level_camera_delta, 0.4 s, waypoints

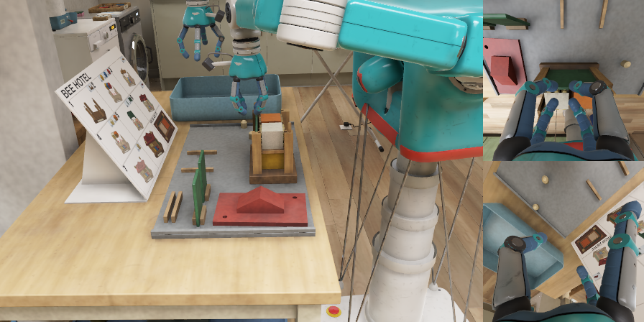R -121 270 1207, -1 100 0, -100 -1 3, 68, tips 0 -41 123, 94 0 111, 0 41 123, -96 0 108. L 5 344 958, 2 100 -1, -68 2 73, 28, tips 0 21 123, 20 0 122, 0 -20 122, -20 0 123. Base. Camera 515, -2 45 89, 100 4 0

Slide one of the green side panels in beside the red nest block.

R500500500500500500501t500500500i503500497m500500500r501500501 L409512402500500502502t500501501i501500501m500499501r499500501 B500500500
